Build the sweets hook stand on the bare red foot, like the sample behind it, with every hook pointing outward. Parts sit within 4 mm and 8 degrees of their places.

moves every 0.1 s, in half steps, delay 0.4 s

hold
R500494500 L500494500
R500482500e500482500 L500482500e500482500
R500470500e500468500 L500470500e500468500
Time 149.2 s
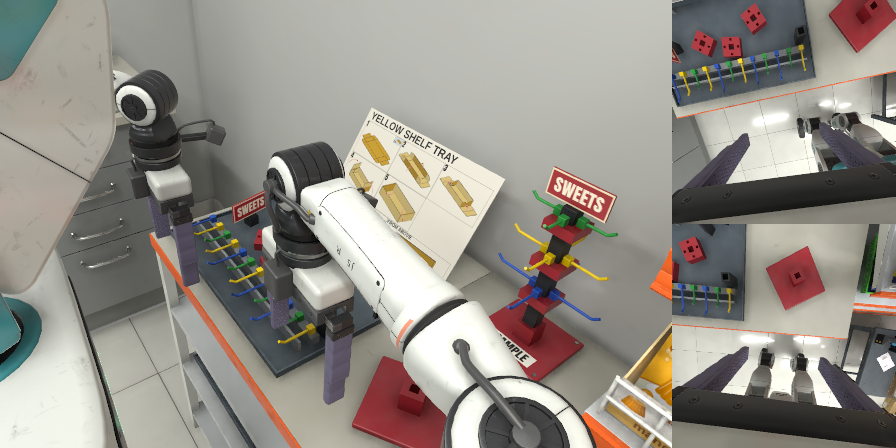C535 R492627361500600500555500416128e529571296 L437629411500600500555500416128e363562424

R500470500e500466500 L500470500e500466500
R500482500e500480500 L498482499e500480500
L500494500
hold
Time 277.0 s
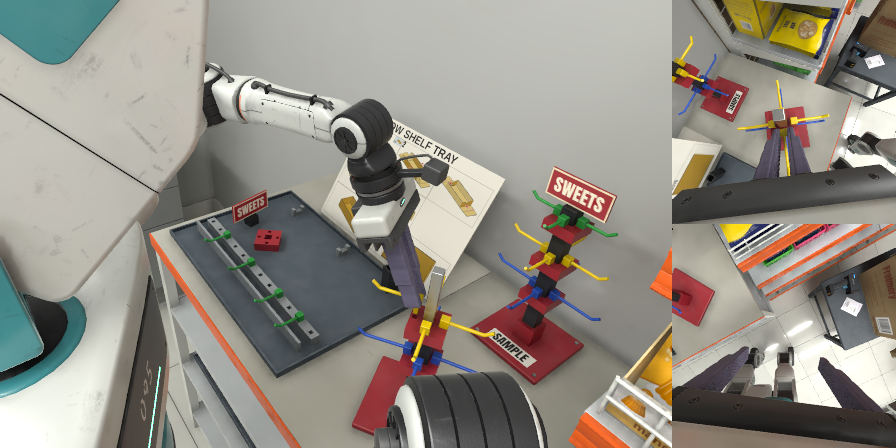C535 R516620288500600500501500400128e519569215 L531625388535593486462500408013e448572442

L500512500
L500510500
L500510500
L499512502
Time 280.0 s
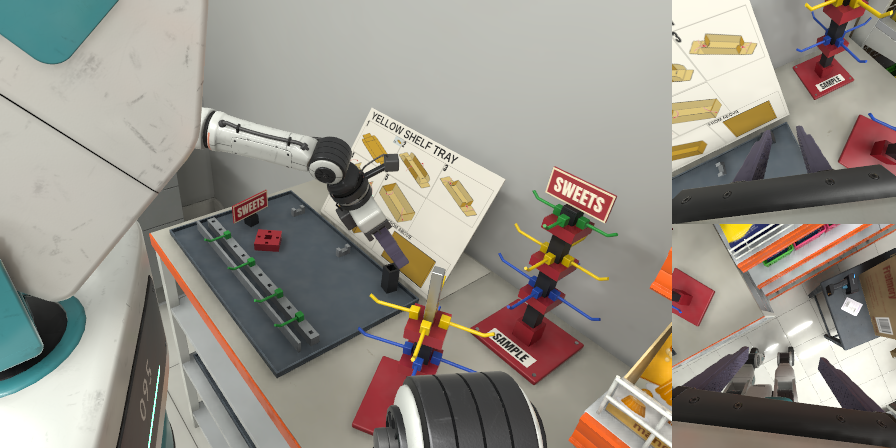C535 R516620288500600500501500400128e519569215 L533653449551584518533500406046e424584445

L501510503
hold
L501500498
hold
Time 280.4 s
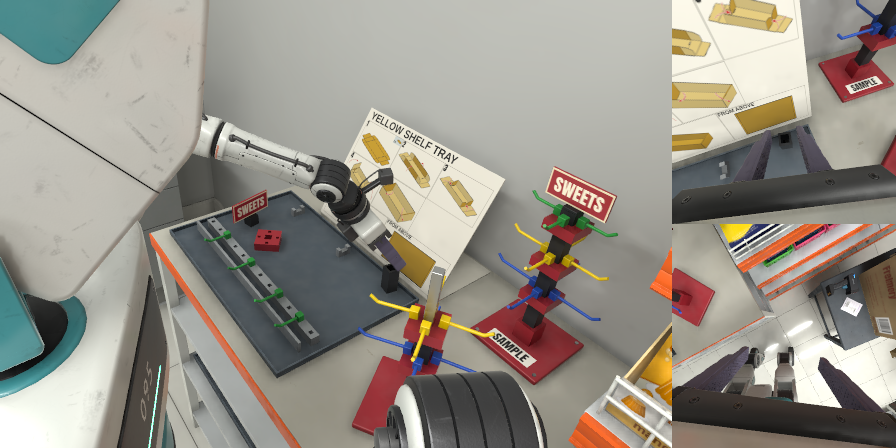C535 R516620288500600500501500400128e519569215 L533665460552582524543500410046e427585445

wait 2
L501522498500498500500
L503544499
L503552499500498500500
L500544500500498500460
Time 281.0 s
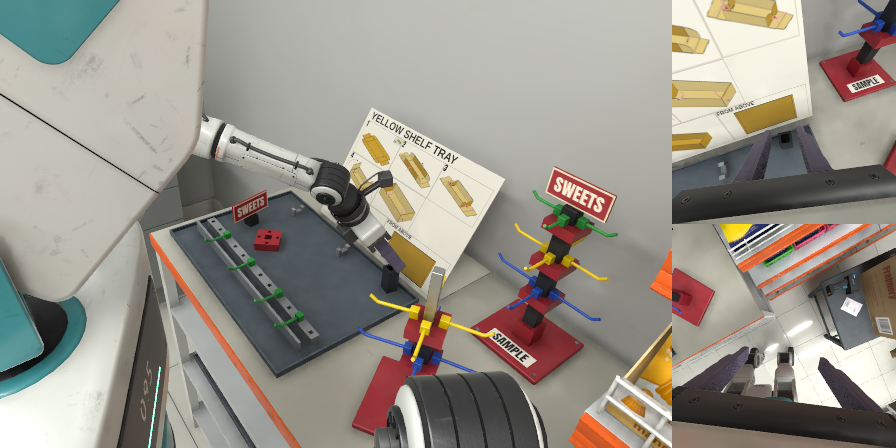C535 R516620288500600500501500400128e519569215 L533665460552582524543500410046e427586445

L498528499500498500460
L500512500500500500460
hold
L500500500500500500462
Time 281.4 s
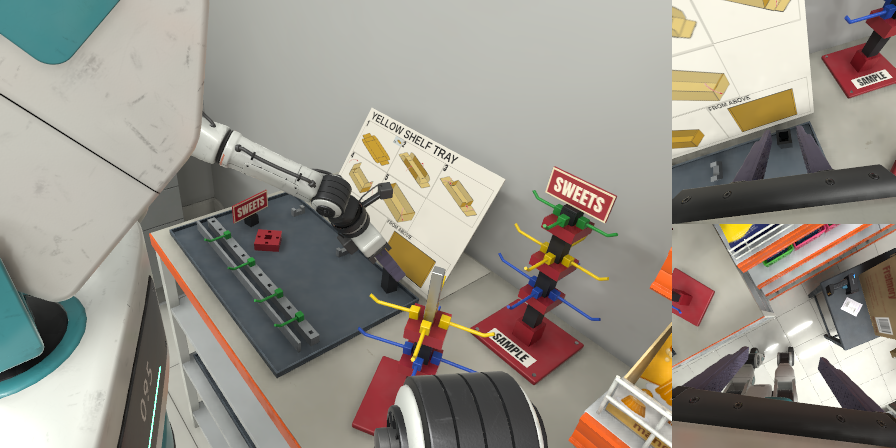C535 R516620288500600500501500400128e519569215 L534673460552582525544500410046e430587445

hold
hold
hold
hold
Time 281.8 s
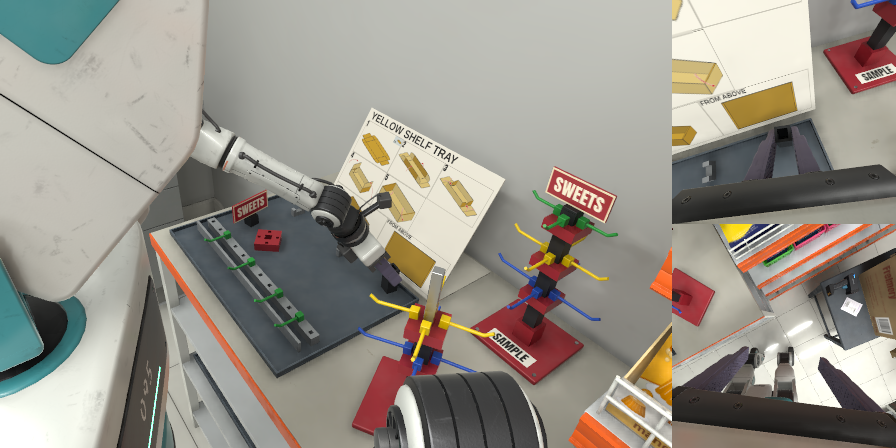C535 R516620288500600500501500400128e519569215 L534677460552582525544500410025e432588445

L499480497
L500458491500502500500
L503430473500510500500
L503412453500516500500
L504398436500520500500
L506394426499524502500
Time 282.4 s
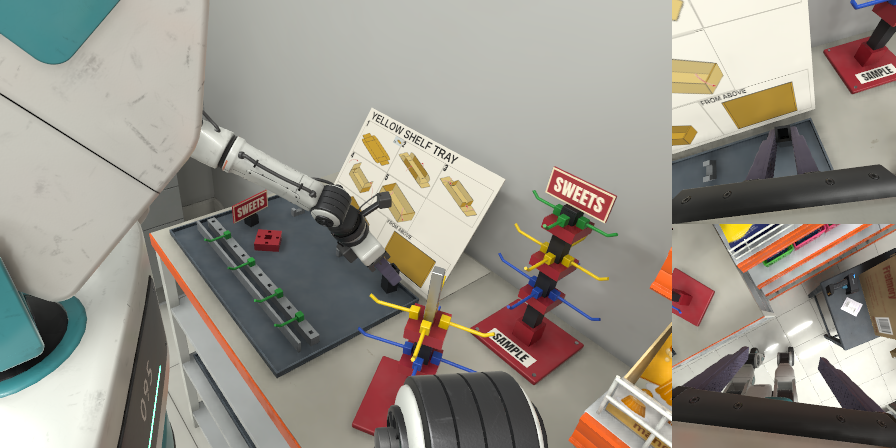C535 R516620288500600500501500400128e519569215 L534675459552582525545500410025e431587445

L506394422499526502500
L507394420500528500500
L506396417500528500500
L505398413500528500500
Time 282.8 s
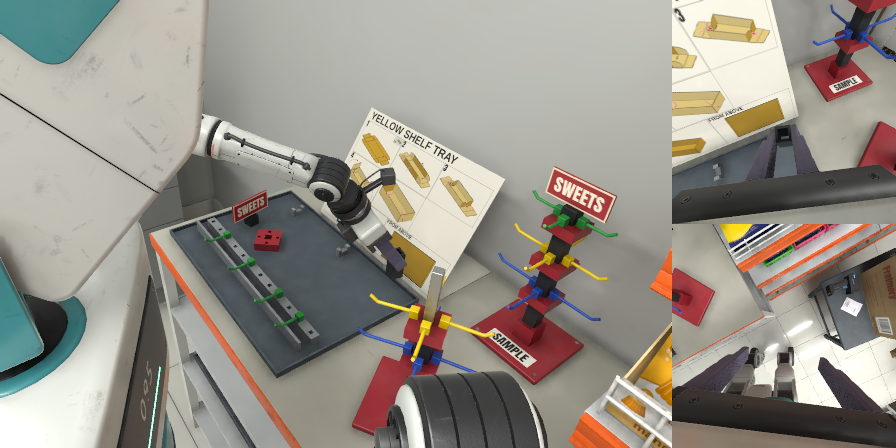C535 R516620288500600500501500400128e519569215 L534660452554582521537500407025e425585445

L507400409500530500500
L508404407498530499500e536476498
L506410402498532499500e543472497
L506414398500534500500e551464494
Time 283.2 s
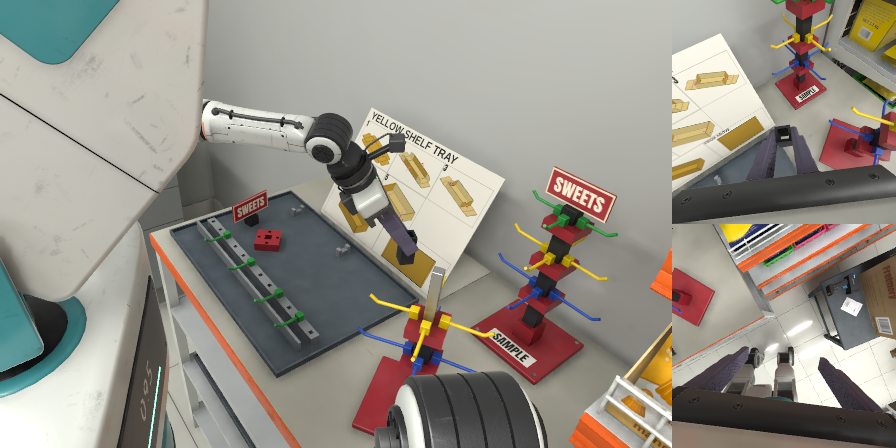C535 R516620288500600500501500400128e519569215 L536634433557582509515500401025e424583445

L505420395499534502500e556464492
L504426397499534502500
L504444410498530499500
L505464430498524499500
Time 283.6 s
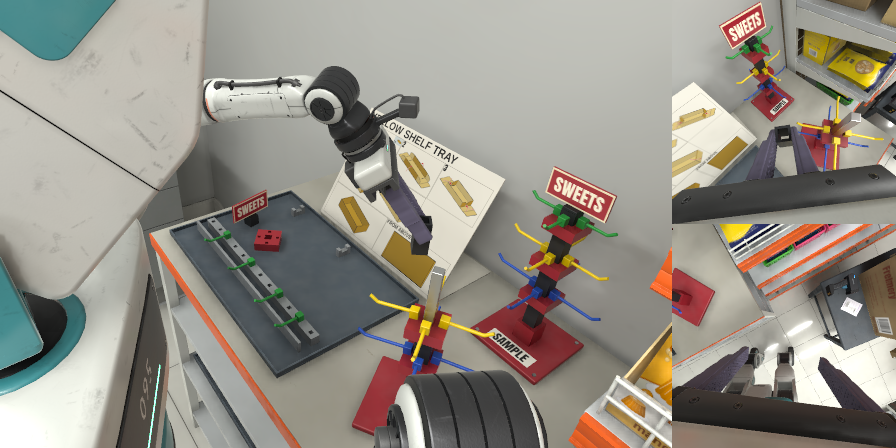C535 R516620288500600500501500400128e520569215 L537613413558582496492500400025e432578445

L502494460498514499500
L502514481500506500500
L500518496500502500500
L500510500
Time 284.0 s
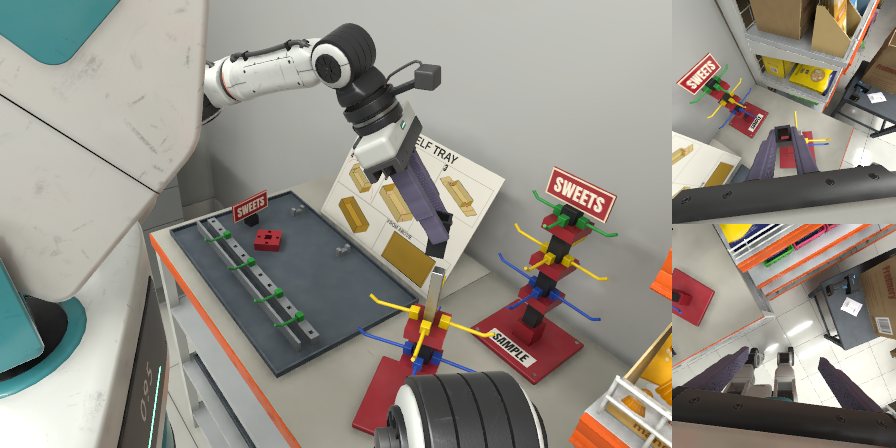C535 R516620288500600500501500400128e519569215 L538597391554582482468500405025e444571443

hold
hold
hold
hold
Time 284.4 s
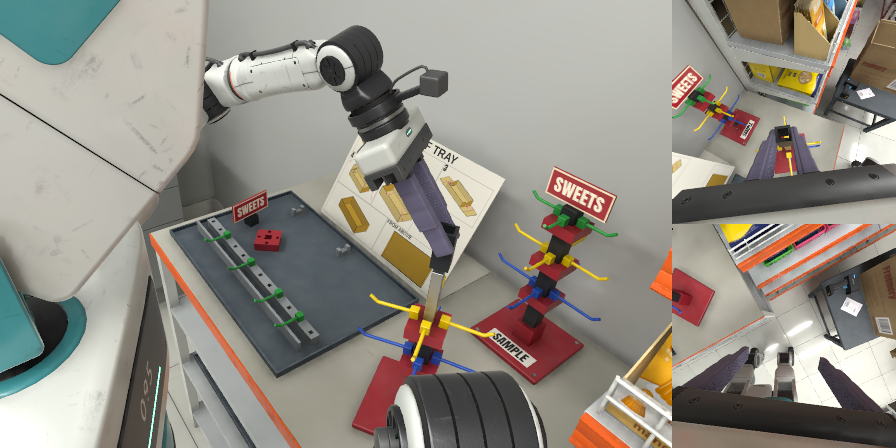C535 R516620288500600500501500400128e519569215 L538597385553582478462500408025e447570442

hold
L500502500
L498506499
L498510499
L499512502
L499512502
L500512500
